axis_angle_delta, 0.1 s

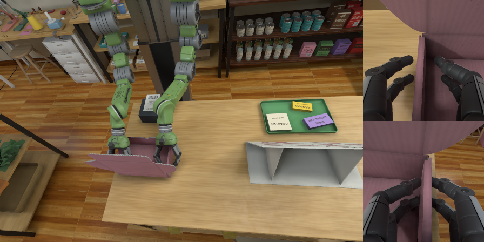R 669 -133 29, 73 -8 -68, 1 -99 13, 6, tips 18 -9 143, 18 13 145, -18 9 143, -18 -13 144. L 668 104 41, 75 2 -66, -1 -100 -5, 33, tips 18 24 147, 18 -25 147, -18 -24 147, -18 41 149. Base. Camera 956 289 829, -54 -15 -83, -5 99 -14

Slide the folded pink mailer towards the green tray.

right position: 0.2 0.1 -1.2; rotation: -0.50 -0.81 -0.32 1.6; gripper: 0.0; thumb: 0.0 0.1 -0.1; index: 0.0 -1.1 -0.5; middle: 0.0 -0.6 -0.3; ring: 0.0 1.0 -0.4
left position: -1.2 0.1 4.4; rotation: -0.92 0.35 -0.19 2.6; gripper: 3.4; thumb: 0.0 0.0 0.0; index: 0.0 0.0 0.0; middle: 0.0 0.0 0.0; ring: 0.0 -0.6 -0.1
base: 0.0 0.0 0.0
